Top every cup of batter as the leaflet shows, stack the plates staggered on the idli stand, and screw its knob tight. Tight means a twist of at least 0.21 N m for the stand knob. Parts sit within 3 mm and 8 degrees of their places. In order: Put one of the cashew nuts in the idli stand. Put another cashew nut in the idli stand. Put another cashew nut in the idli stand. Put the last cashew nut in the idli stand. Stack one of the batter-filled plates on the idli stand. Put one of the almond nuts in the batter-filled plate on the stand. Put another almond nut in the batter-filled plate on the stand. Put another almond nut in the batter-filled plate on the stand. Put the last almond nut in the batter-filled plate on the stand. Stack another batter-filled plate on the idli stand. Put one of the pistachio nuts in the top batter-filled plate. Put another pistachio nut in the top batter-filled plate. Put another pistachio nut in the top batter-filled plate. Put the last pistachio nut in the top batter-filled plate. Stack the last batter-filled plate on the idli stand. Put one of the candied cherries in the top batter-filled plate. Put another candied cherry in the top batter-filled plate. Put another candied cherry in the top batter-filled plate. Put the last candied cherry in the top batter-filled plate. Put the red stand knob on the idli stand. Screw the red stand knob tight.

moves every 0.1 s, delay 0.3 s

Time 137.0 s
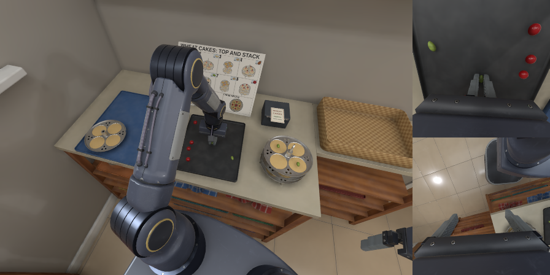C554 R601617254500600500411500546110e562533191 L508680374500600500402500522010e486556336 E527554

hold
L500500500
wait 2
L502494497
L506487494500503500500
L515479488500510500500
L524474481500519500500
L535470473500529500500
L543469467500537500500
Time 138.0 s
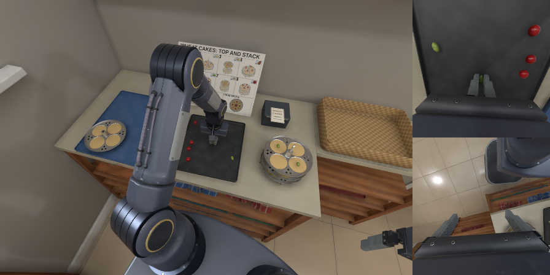C554 R601617254500600500411500546110e562533191 L509678373500600500403500523010e486555334 E527554

L547470464500541500500
L548471465500542500500
L550474465500543500500
L551476465500543500500
L552480466500542500500
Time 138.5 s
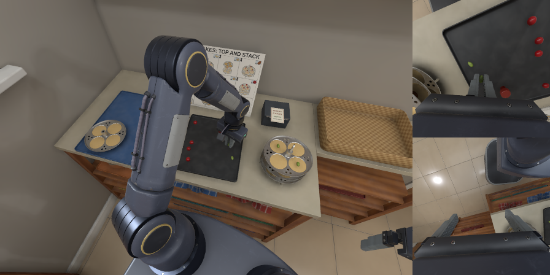C554 R601617254500600500411500546110e562533191 L527663359500600500428500569010e487546325 E527554

L552484469499539500500
L547491475499532500500
L541497481500525499500
L531503488500516499500
L523506494500508500500
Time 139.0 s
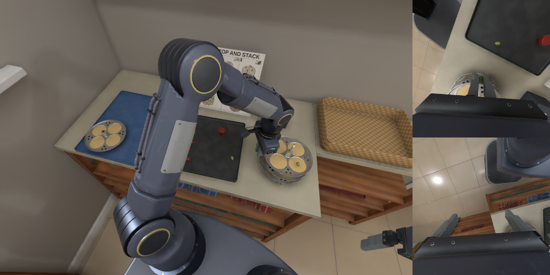C554 R601617254500600500411500546110e562533191 L553652342500600500493500600010e495546321 E527554

L514507499
L509506501
L504504501500500499500
L502503501
hold
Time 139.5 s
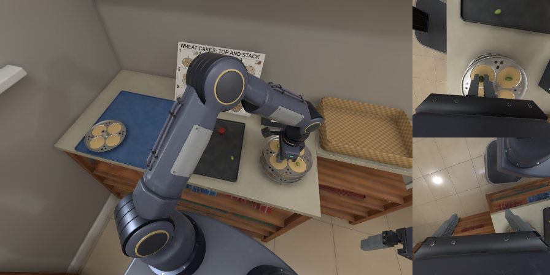C554 R601617254500600500411500546110e562533191 L569653336499600500520500598010e505552321 E527554

hold
hold
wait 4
L498502500
L498505500500501500500
L498507500
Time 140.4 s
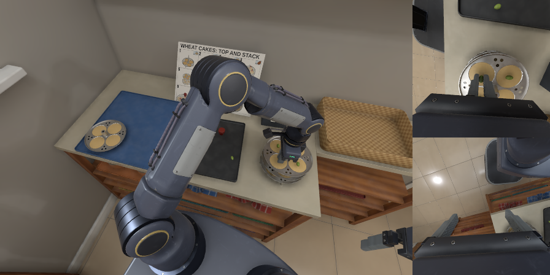C554 R601617254500600500411500546110e562533191 L571655337500600500520500598010e507554321 E527554

L498507500500501500510
hold
hold
hold
hold
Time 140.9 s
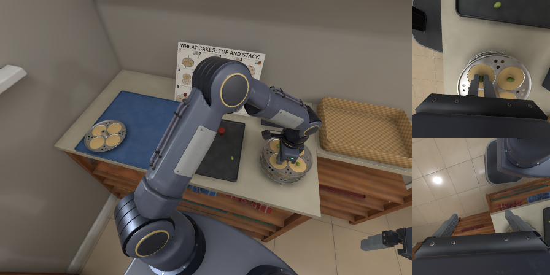C554 R601617254500600500411500546110e562533191 L570658337500600500521500598010e507555322 E527554

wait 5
L496495500500502500500
L490490502500505500500
L479488507500515500500
L467490512500526499504
L455496516500539500500
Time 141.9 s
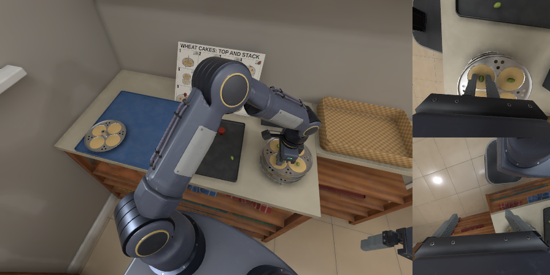C554 R601617254500600500411500546110e562533191 L570657337500600500522500598020e507555322 E527554

L447502519500547500500
L445509520500550500500
L446514519500548500500
L455518515500539500500
L463520512500531500500
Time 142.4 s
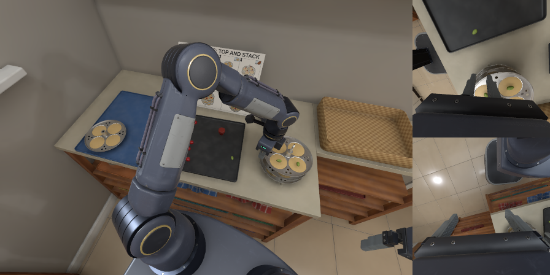C554 R601617254500600500411500546110e562533191 L552655344500600500567500574024e491550328 E527554

L474520508500520500500
L483519505500511500500
L491515503
L496510502501501500500
L498506500
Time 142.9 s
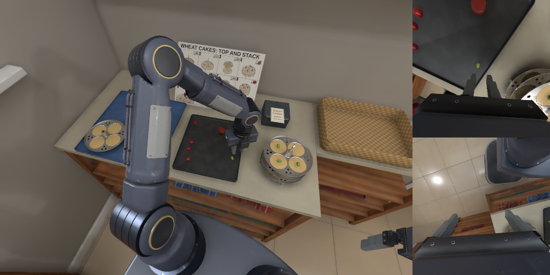C554 R601617254500600500411500546110e563533191 L532664351500600500598500520024e475553335 E527554

L499504499
hold
hold
hold
L499505500
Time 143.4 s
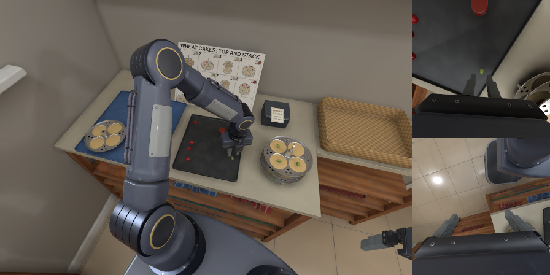C554 R601617254500600500411500546110e562533191 L529669353500600500599500516024e475555337 E527554

L499512501
L500519501
L500521501
L500518500
L500513500
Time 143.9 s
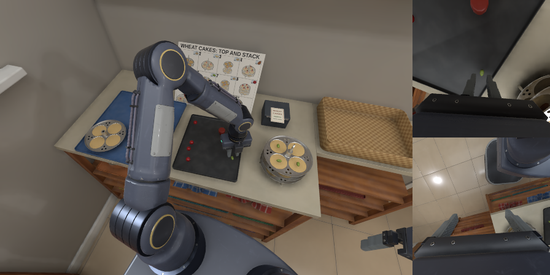C554 R601617254500600500411500546110e562533191 L529673353500600500599500516024e476557338 E527554

L500506500
L499502500
hold
L499499499500500500485
hold
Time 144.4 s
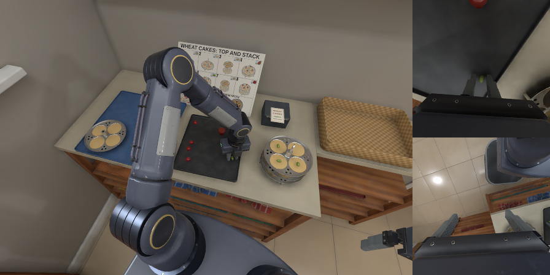C554 R601617254500600500411500546110e562533191 L529680353500600500599500516024e480561341 E527554

hold
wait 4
L500500500500500500497
hold
hold
hold
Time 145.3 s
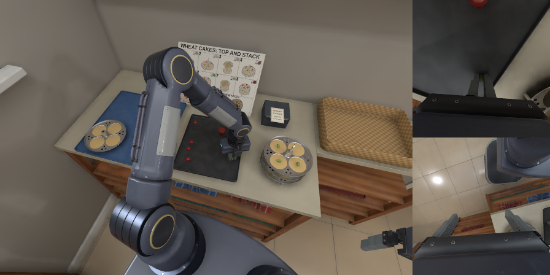C554 R601617254500600500411500546110e562533191 L529680353500600500599500516010e480561341 E527554

L499493499
L500485499500498500500
L505473499500492500500
L512465500500484500500
L527459501500473500500
L540460501500465500500
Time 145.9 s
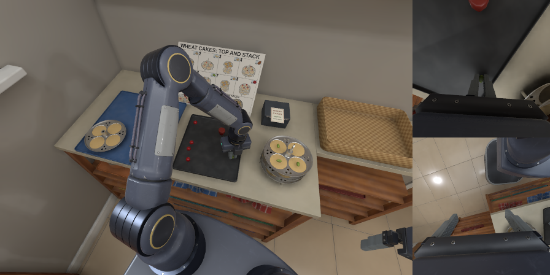C554 R601617254500600500411500546110e562533191 L529676353500600500598500518010e479560340 E527554

L552466501500462500500
L557471501500463500500
L562476501500465500500
L561481501500469500500
L562485500500471499500
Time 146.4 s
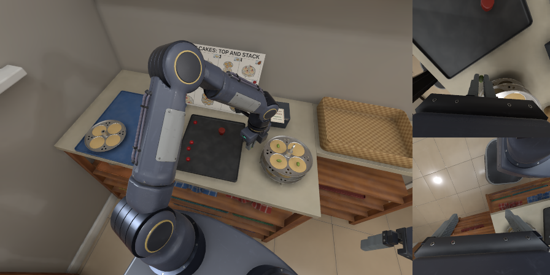C554 R601617254500600500411500546110e563533191 L548657354500600500575500566010e486553333 E527554

L560490499500474499500
L554495497500479500500
L544501496501485500500
L531506495501490499500
L519510495
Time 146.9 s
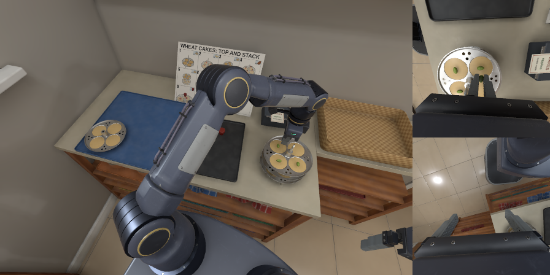C554 R601617254500600500411500546110e562533191 L580649354500600500532501595010e509562327 E527554

L507510496500498499500
L501508496
L498505497
L497504498
hold
